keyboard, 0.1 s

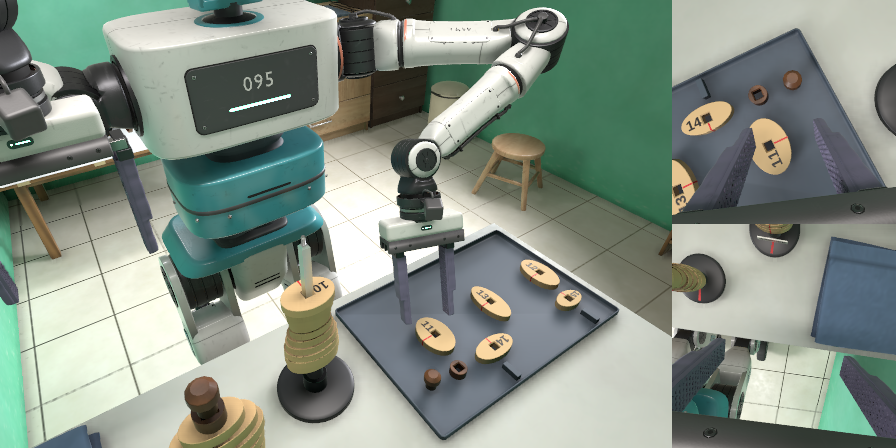R -278 316 356, 0 100 0, -84 0 -54, 128. L 143 578 516, 10 91 -40, -97 0 -25, 65. Base. Camera 672, -1 60 80, 100 2 0

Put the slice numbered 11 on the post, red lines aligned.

L> d5 f6 w2 q4
